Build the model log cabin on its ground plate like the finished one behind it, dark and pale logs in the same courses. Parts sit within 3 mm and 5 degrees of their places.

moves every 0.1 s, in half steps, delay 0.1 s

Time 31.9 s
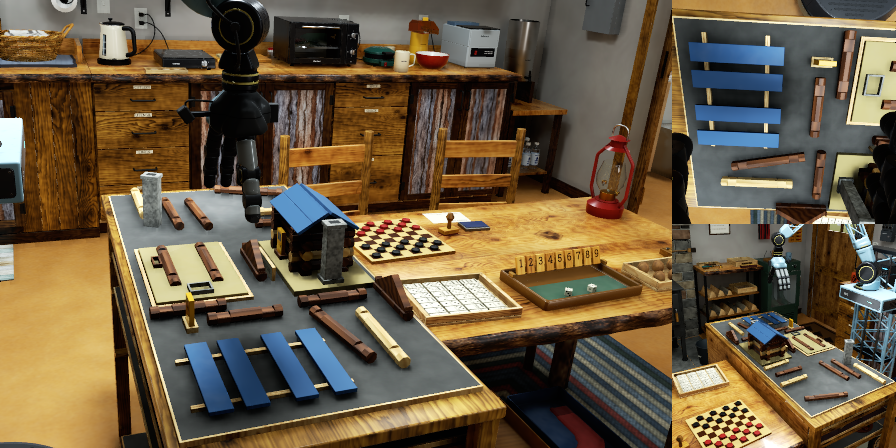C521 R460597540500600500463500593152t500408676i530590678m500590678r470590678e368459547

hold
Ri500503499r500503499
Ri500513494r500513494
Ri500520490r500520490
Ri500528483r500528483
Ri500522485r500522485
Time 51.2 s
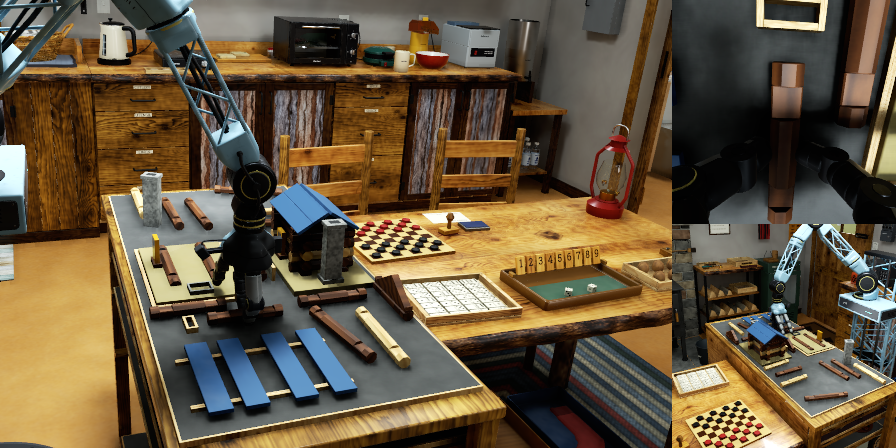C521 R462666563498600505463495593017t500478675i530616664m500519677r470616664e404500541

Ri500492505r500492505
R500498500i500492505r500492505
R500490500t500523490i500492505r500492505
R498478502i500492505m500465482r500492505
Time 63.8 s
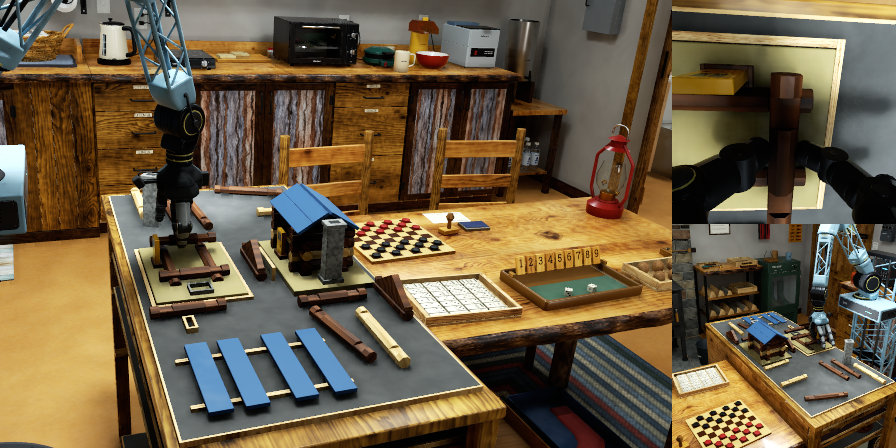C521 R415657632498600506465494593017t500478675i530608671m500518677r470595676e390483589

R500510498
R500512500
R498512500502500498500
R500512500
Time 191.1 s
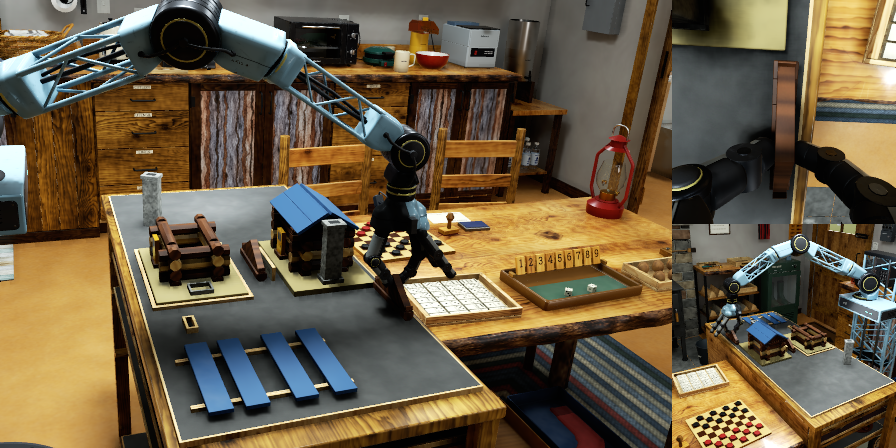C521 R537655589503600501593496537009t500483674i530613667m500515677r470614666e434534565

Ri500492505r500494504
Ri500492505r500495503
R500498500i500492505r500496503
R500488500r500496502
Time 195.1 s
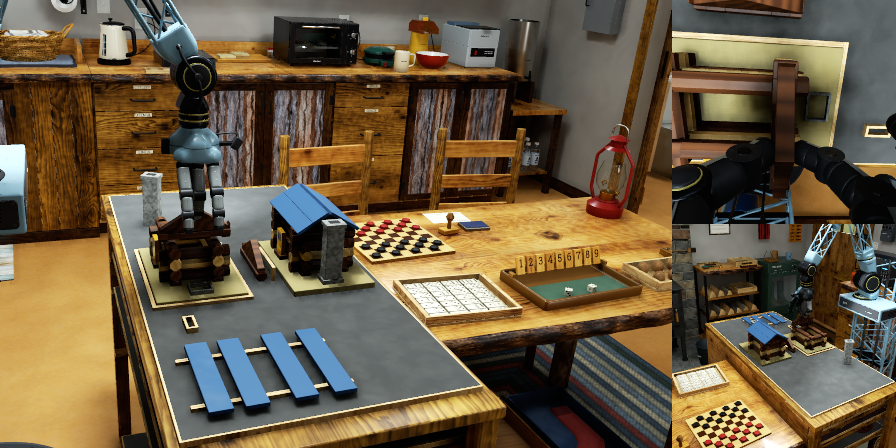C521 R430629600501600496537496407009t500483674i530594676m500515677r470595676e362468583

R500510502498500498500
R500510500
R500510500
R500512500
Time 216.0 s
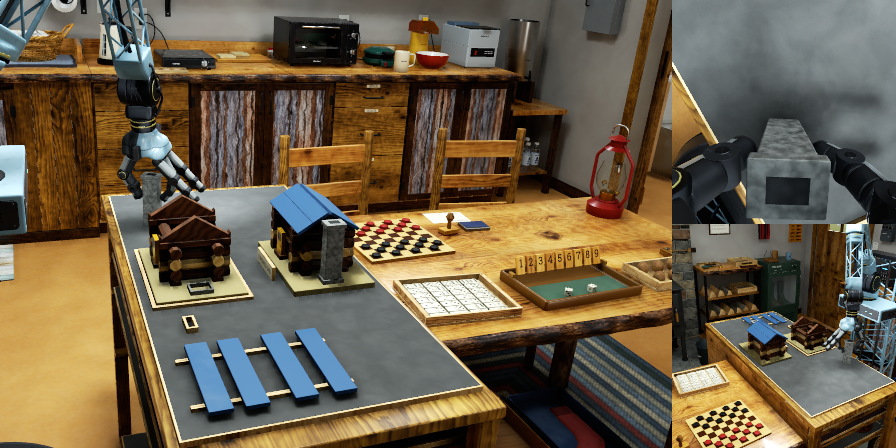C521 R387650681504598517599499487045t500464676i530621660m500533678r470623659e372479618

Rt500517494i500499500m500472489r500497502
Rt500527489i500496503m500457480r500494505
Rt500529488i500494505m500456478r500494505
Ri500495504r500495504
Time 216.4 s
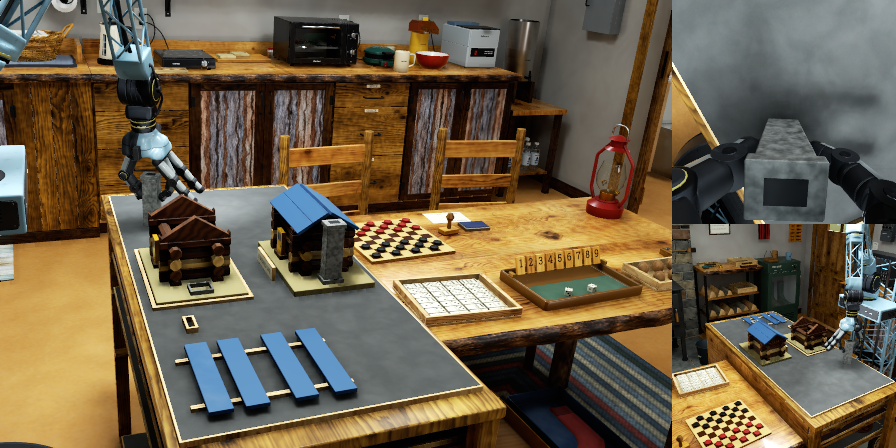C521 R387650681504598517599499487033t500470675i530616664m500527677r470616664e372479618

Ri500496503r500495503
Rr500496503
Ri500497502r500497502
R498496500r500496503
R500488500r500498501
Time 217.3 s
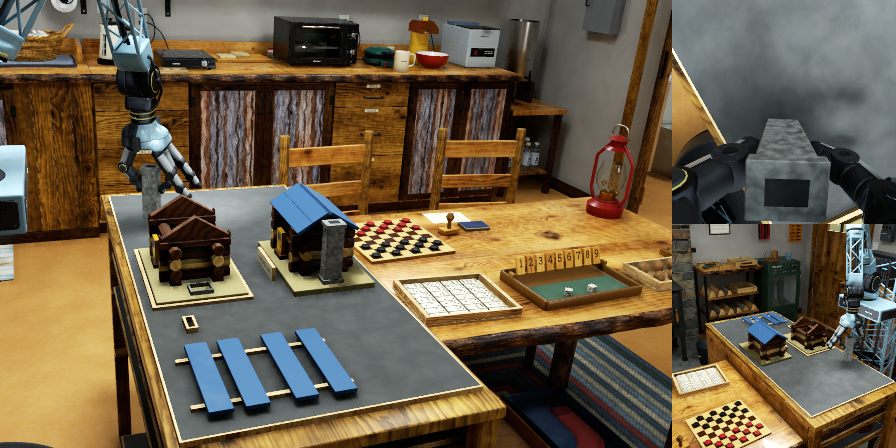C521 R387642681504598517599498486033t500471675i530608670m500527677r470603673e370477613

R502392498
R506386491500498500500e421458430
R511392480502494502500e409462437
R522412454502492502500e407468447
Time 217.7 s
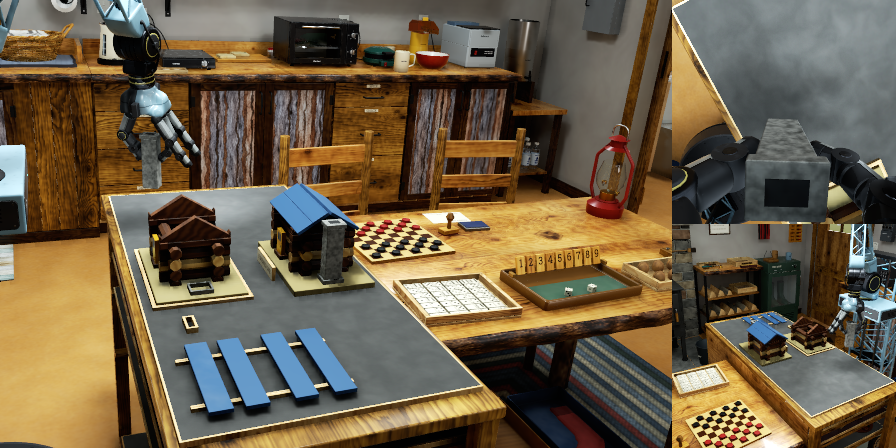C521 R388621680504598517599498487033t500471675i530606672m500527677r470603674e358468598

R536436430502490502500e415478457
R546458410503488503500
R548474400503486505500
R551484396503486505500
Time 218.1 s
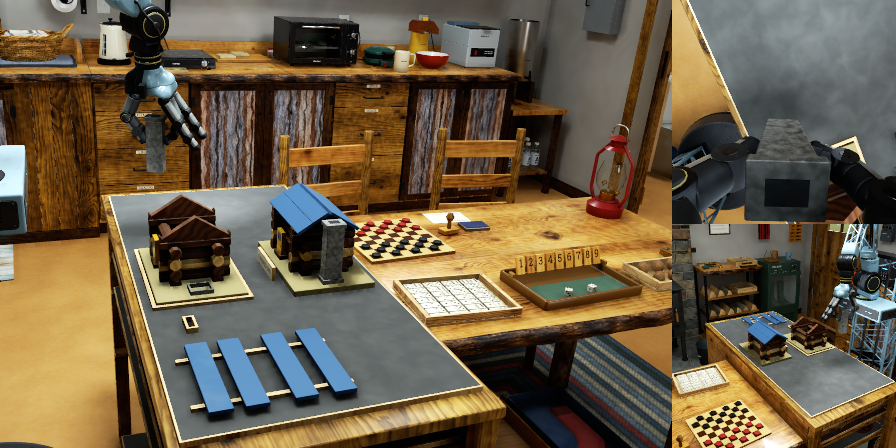C521 R395609666501598520600500495033t500471675i530606672m500527677r470602674e340463588

R553488397503486503500
R551492396502484502500
R550494394502484502500
R552494395501484504500
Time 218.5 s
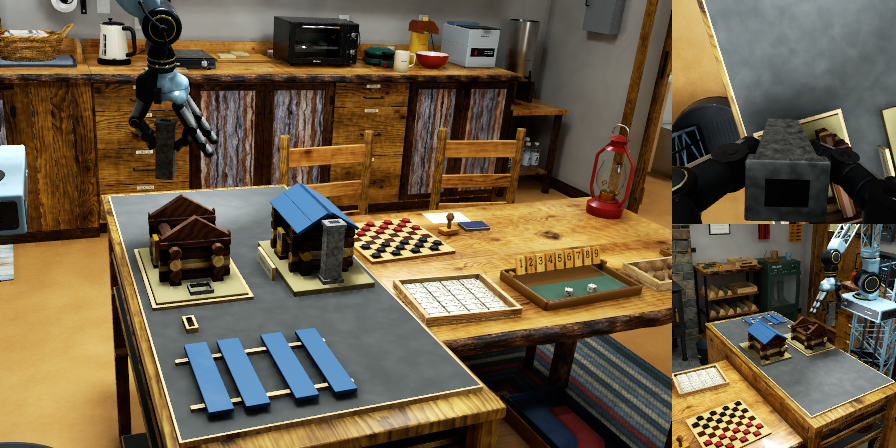C521 R405606645497597522600502506033t500471675i530606672m500527677r470602674e335462583

R552492395503484505500
R551492397503482505500
R551494397502482502500
R551494397502484502500
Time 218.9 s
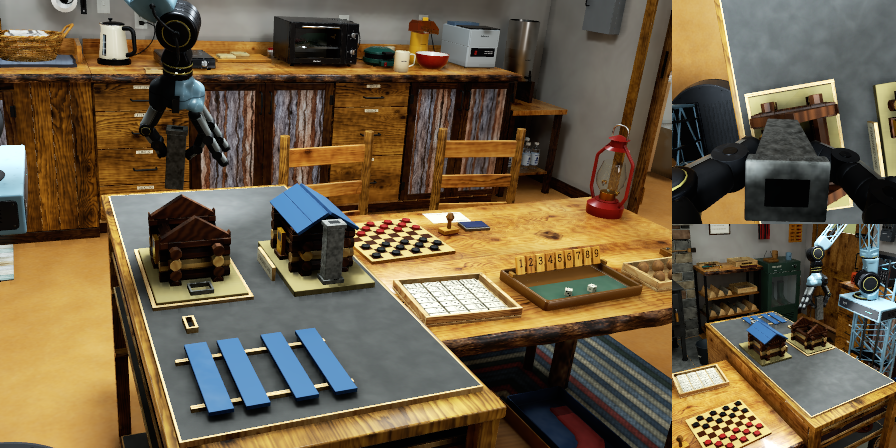C521 R416605624491596525598505518033t500471675i530606672m500527677r470602674e339462580

R551492397501486504500
R551496396501486504500
R553500397499486504500
R551512398500486502500
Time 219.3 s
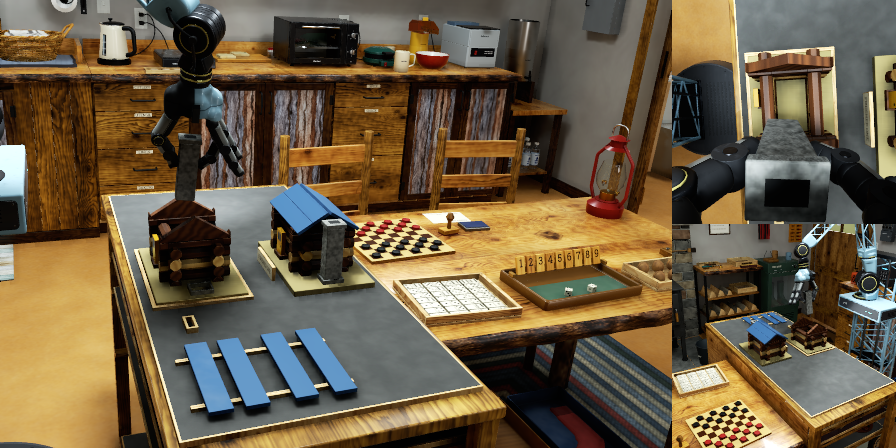C521 R427604603486596525596506528033t500471675i530606672m500527677r470602674e347464575

R547526404502488502500
R537556426502490502500
R525586450500492502500e584532455
R513606478
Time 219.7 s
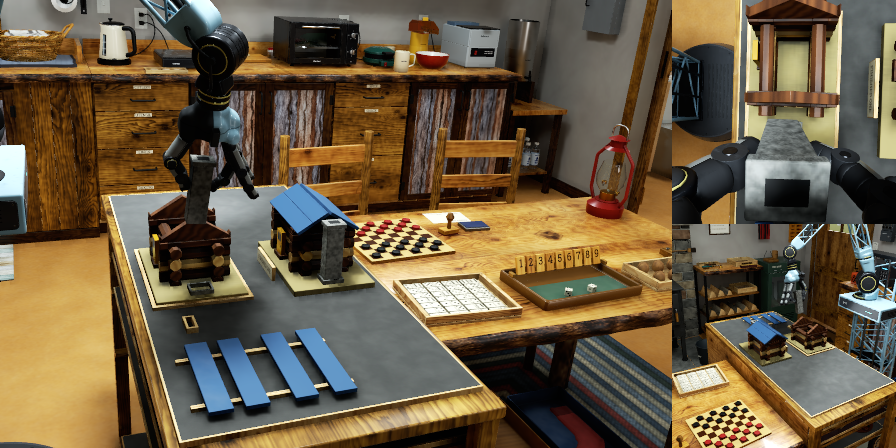C521 R436611585482595525593508536033t500471675i530606672m500527677r470602674e360468567

R503610495
R498604502
R497590503
R498566502
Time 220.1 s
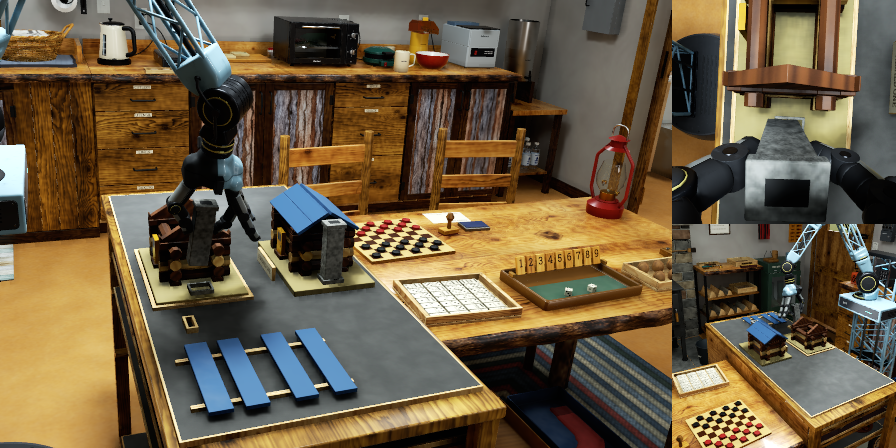C521 R437633584481595525593509537033t500471675i530606672m500527677r470602674e377476560

R500542502
R500518502
hold
hold
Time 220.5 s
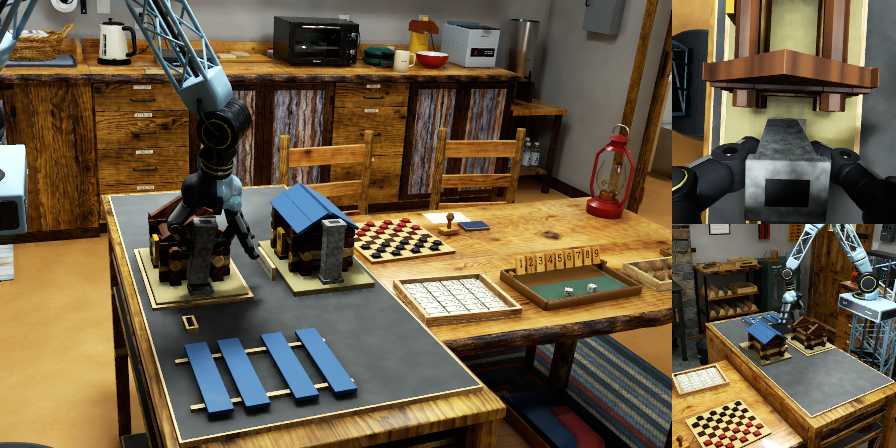C521 R437641584482595525593508537033t500471675i530606672m500527677r470602674e385480558

hold
hold
R502502500
R504504499
R506508499502500500500
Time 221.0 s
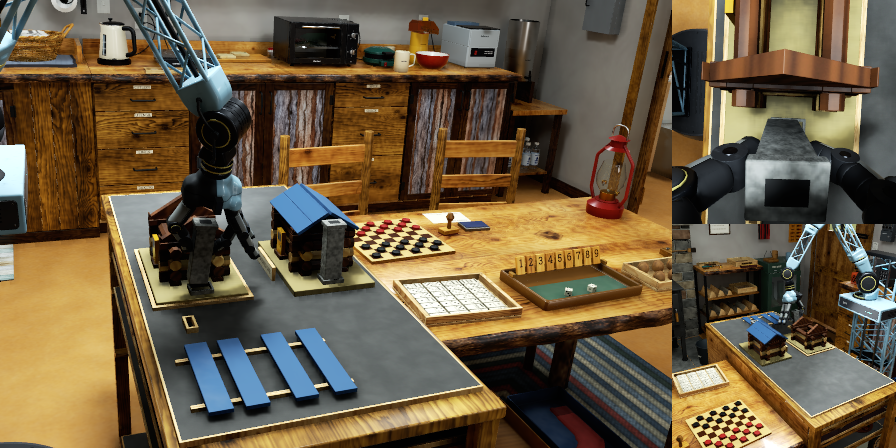C521 R437641584482595524593508536033t500471675i530606672m500527677r470602674e385480558

R507508497
R507508497
R507508497500500498500
R502510498499500496500
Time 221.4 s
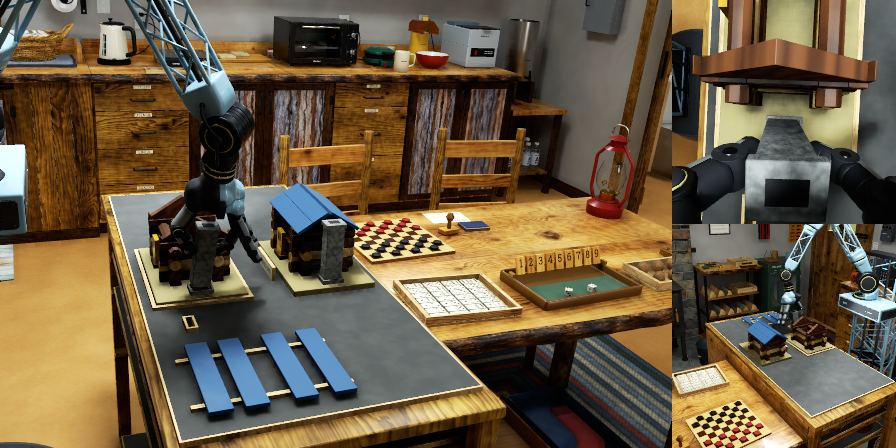C521 R439643583482595525593508537033t500471675i530606672m500527677r470602674e387481557

R496508501495500493500
R493506505494500490500
R492504508492500490500
R490506506492500488500
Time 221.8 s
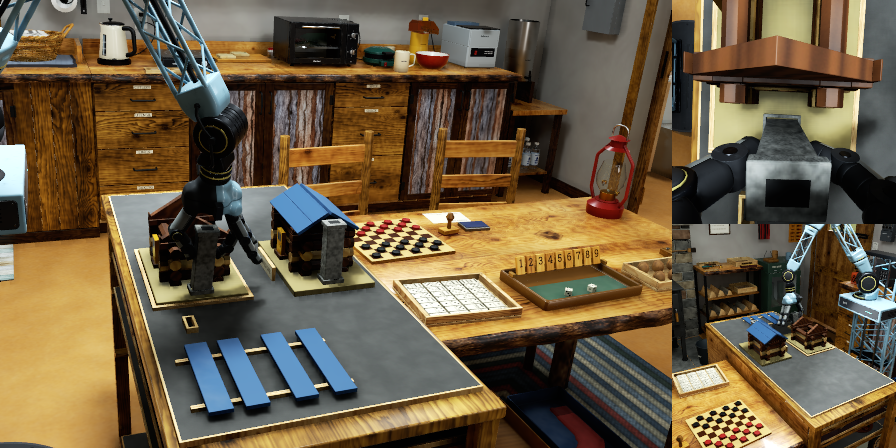C521 R438645584487597523593504536033t500471675i530606672m500527677r470602674e386481558

R490506506492500488500
R489504506494500489500
R490502506496500491500
R495502503497500495500
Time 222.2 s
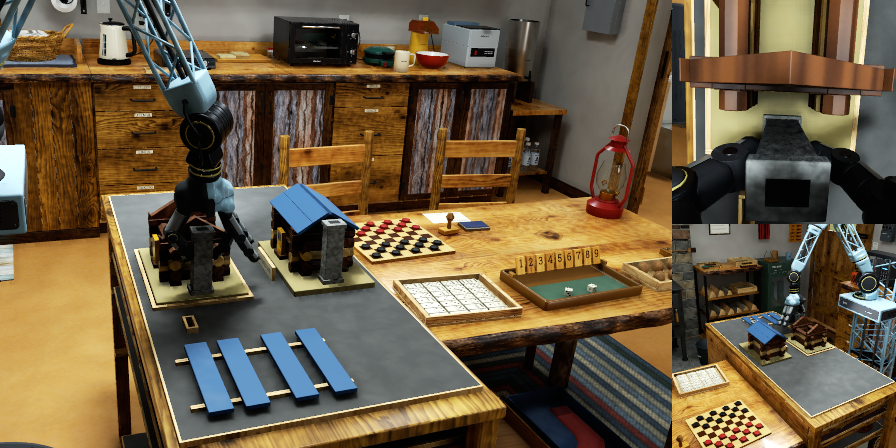C521 R436646585494598518593499536033t500471675i530606672m500527677r470602674e383479562

hold
R500500500
hold
Rt500526490i500502499m500460481
Rt500512497i500501499m500481494r500502499
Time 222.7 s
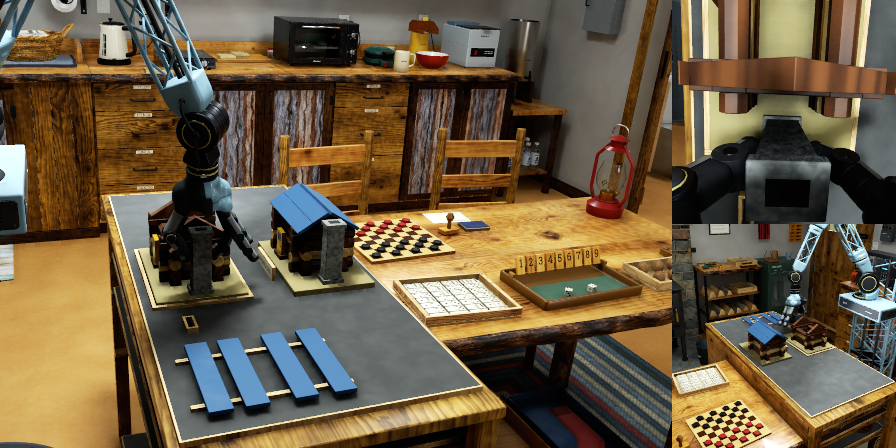C521 R436646585496598517593498536033t500471675i530606672m500527677r470602674e383478563

Rt500499500i500499500m500499500r500501500
Ri500499500m500501500
Ri500499501
Rt500500499i500501500r500499500
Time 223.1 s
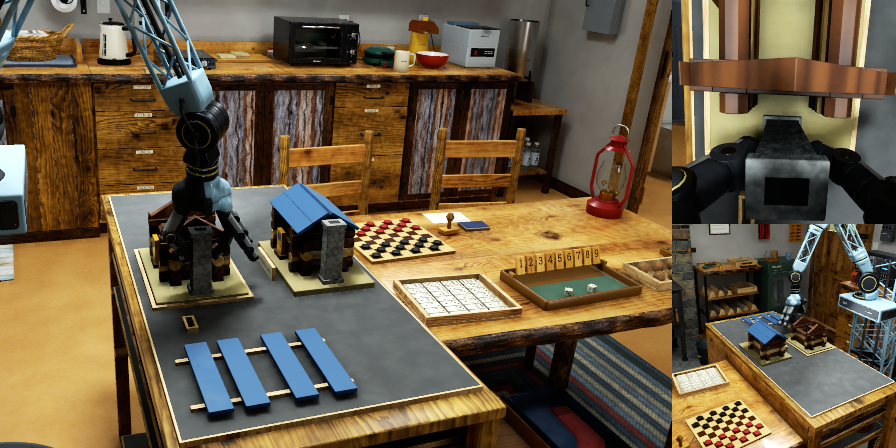C521 R436646585496598517593498536037t500469675i530605672m500529678r470603674e383478563

Rt500498500i500504498m500502500r500503498
Rt500494500i500506496m500506500r500507496
Rt500490500i500511492m500509500r500514491
Rt500493500i500510492m500507500r500513491
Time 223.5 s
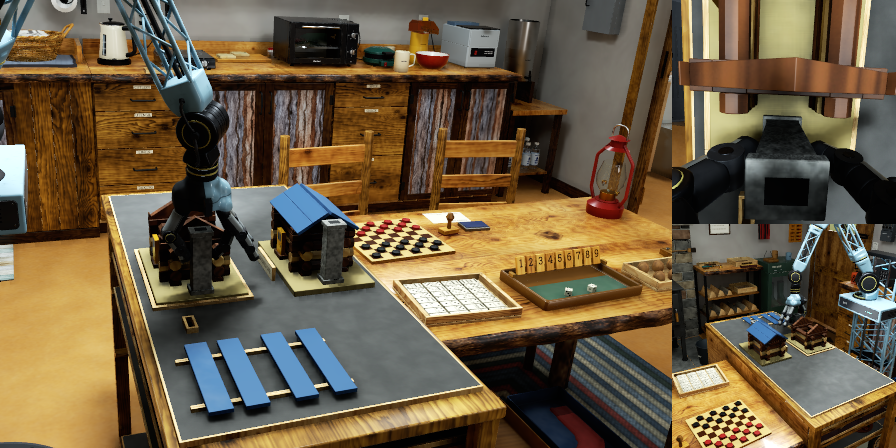C521 R436646585496598517593498536041t500467675i530608670m500531678r470605672e383478563

Ri500506495m500503500r500513490
Rt500499501i500505496r500510492
Ri500506495r500506495
Rr500504496
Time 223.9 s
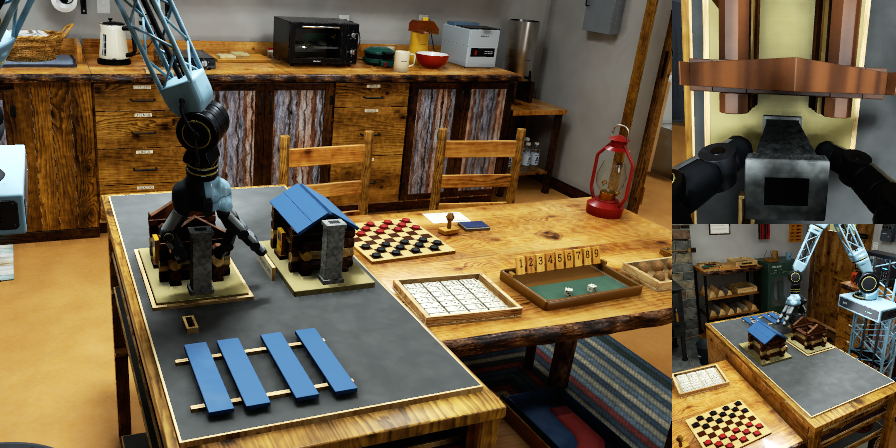C521 R436646585496598517593498536054t500460675i530614666m500538678r470620661e383478563

Ri500505496
Ri500505496r500503497
Rr500505496
Ri500505495r500503497
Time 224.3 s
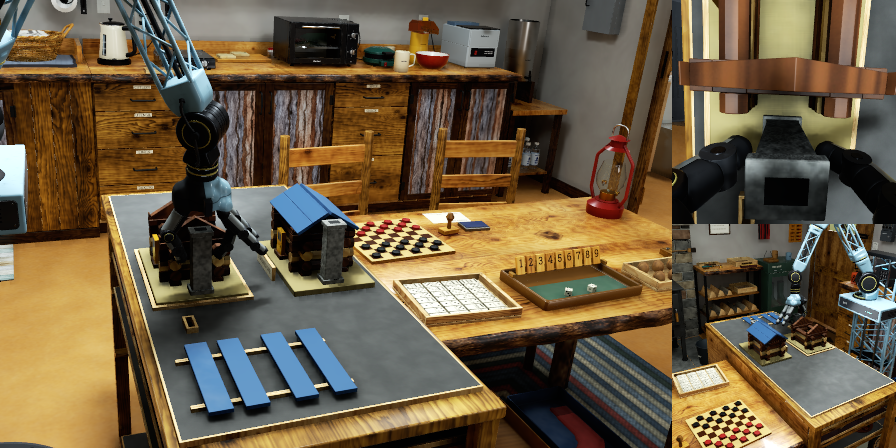C521 R436646585496598517593498536054t500460676i530619662m500538678r470621660e383478563

R500498500r500503497
R500492500i500503497r500501499e498492498
R500484500i500505496e500484498
R500476500e500476498
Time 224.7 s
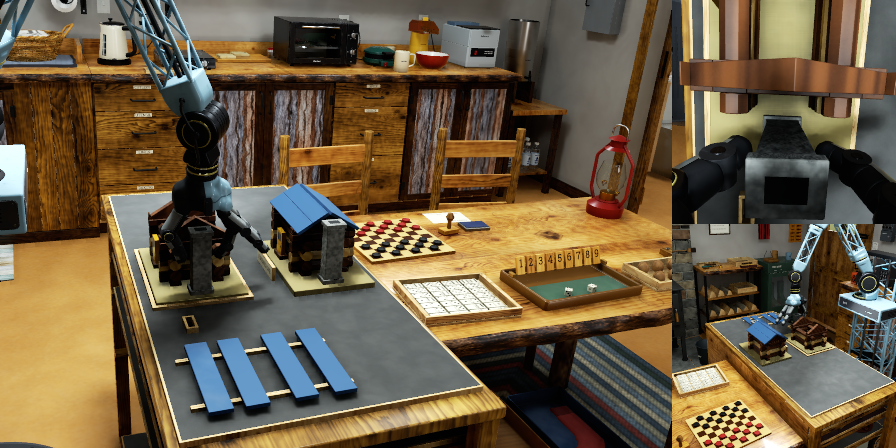C521 R436646585496598517593498536054t500460676i530620661m500538678r470624657e382478563

R500470500i500504496e502470500
R500464500i500501499e500462500
R498456500e498456502
R498450500e494452501
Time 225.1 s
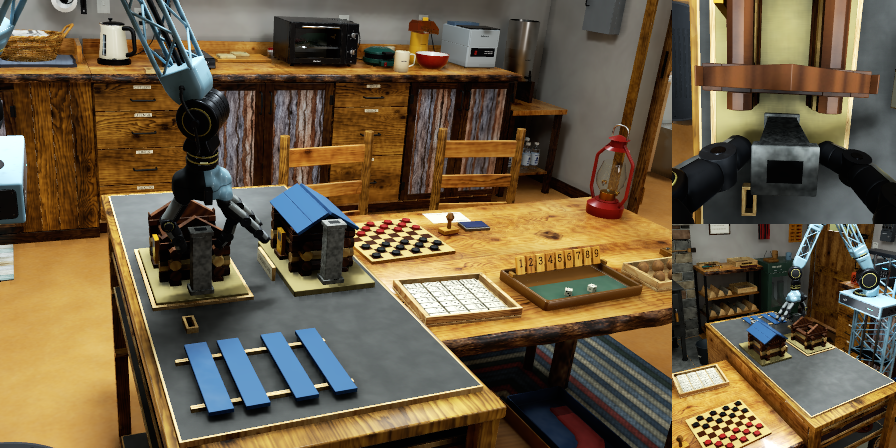C521 R436640585496598517593498536054t500460676i530625657m500538678r470625657e382471563

R500446500e491450502
R500448500e494452501
R500454500e500456500
R500458500e502456498
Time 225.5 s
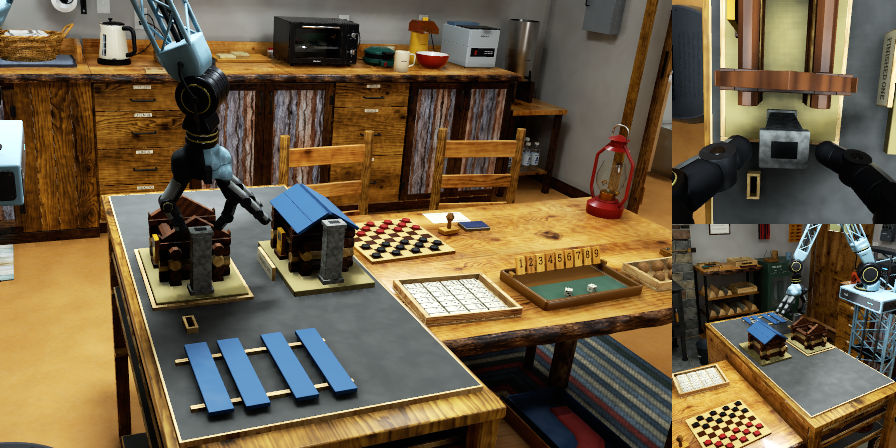C521 R436629585496598517593498536054t500460676i530625657m500538678r470625657e381462563

R500458500e502458500
R500456500e500456500
R500454500e500456500
R500458500e502456498
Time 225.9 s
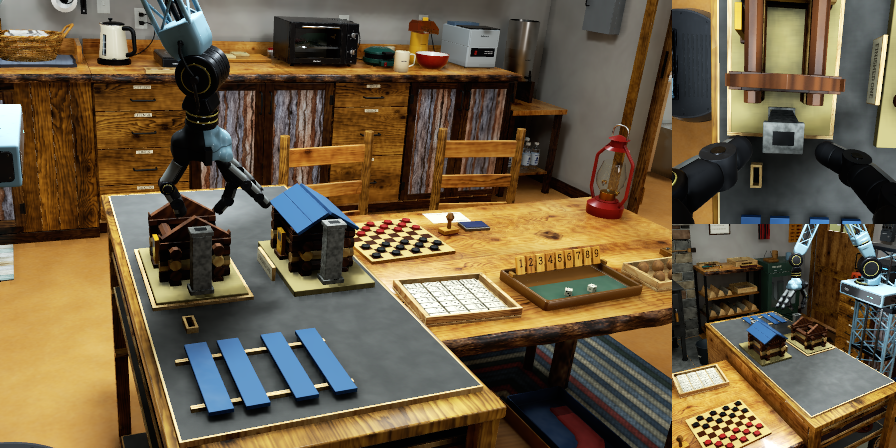C521 R436620585496598517593498536054t500460676i530625657m500538678r470625657e381453563

R500456500e500456500
R500458500e500456500
R500458500e500456500
R500460500e502458500
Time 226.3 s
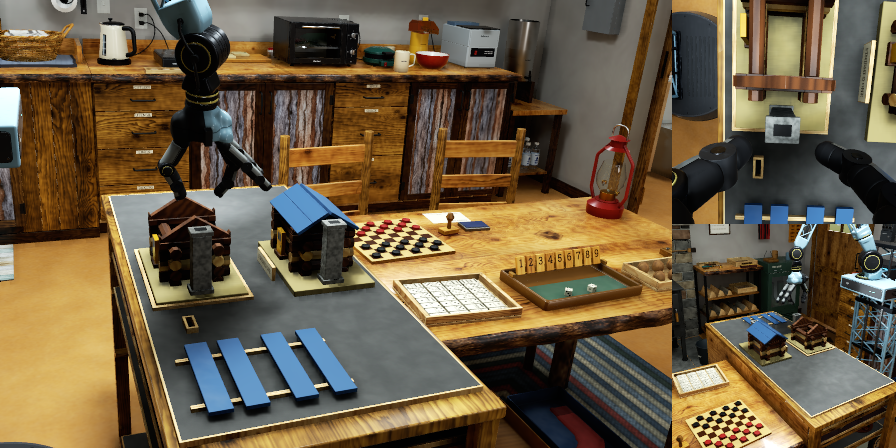C521 R436611585496598517593498536054t500460676i530625657m500538678r470625657e381444563

R500458500e500458500
R500458500e500458500
R500458500e500458500
R500458500e500458500
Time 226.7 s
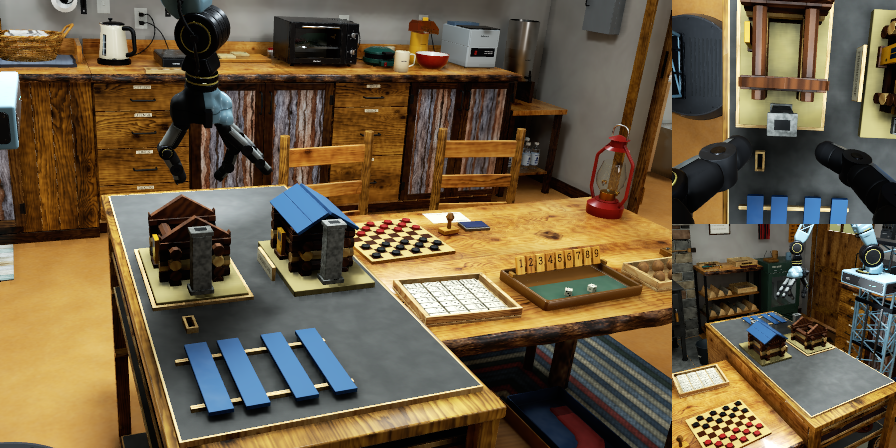C521 R436603585496598517593498536054t500460676i530625657m500538678r470625657e381435563

R500458500e500458500
R500458500e500458500
R500458500e500458500
R500456500e498456500
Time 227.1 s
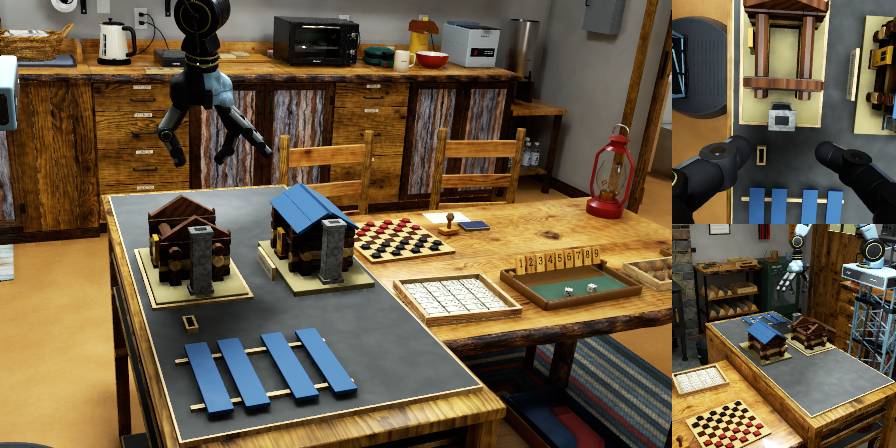C521 R436594585496598517593498536054t500460676i530625657m500538678r470625657e381427563

R500456500e500456500
R500456500e500456500
R500458500e502458500
R500458500e500456500
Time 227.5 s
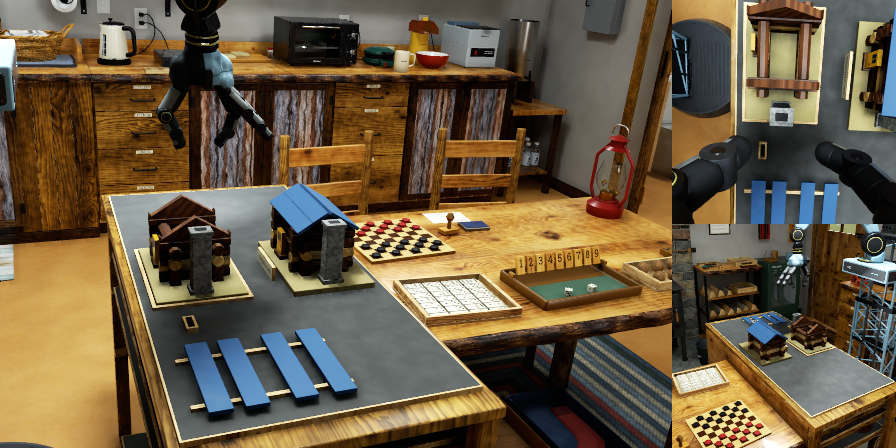C521 R436585585496598517593498536054t500460676i530625657m500538678r470625657e381418563

R500456500e500456500
R500456500e500456498
R500456500e500456500
R500458500e502458500
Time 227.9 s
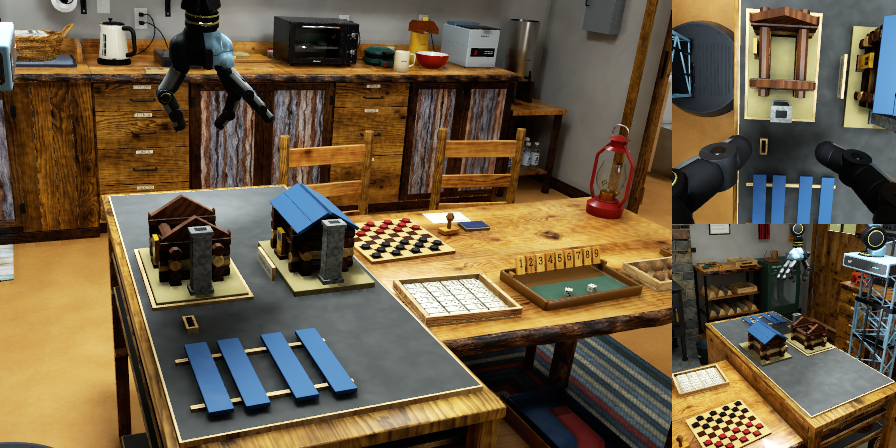C521 R436576585496598517593498536054t500460676i530625657m500538678r470625657e381409563

R500458500e502458500
R500458500e500456498
R500456500e498456500
R498456500e498456500
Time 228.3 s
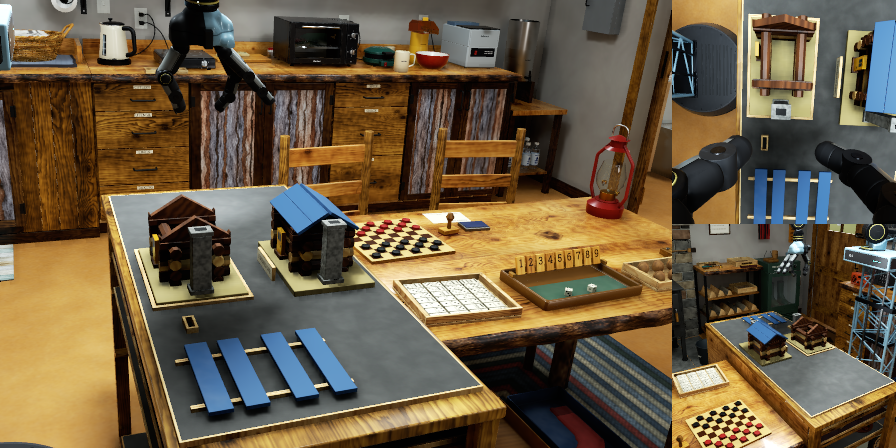C521 R436568585496598517593498536054t500460676i530625657m500538678r470625657e381400563

R498458500e502458500
R500464500e506460499
R502472500e513466499
R500478500e509474498
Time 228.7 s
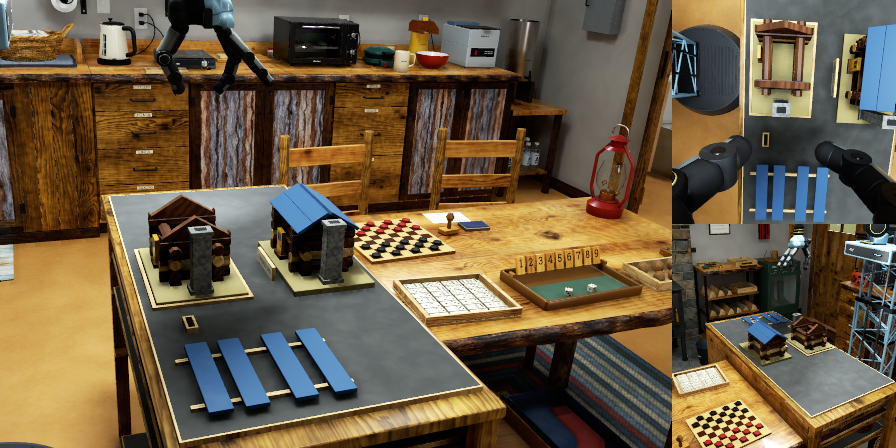C521 R436559585496598517593498536054t500460676i530625657m500538678r470625657e381392563

R500486500e502484498
hold
hold
R500498500
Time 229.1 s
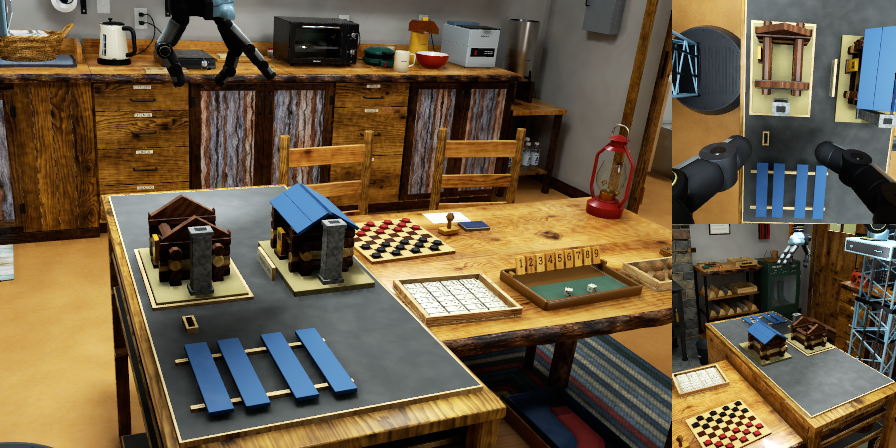C521 R436557585496598517593498536054t500460676i530625657m500538678r470625657e383388563

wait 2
Rt500497501m500503501
Rt500485504m500515504
Rt500466505m500533504
Rt500453500m500540501
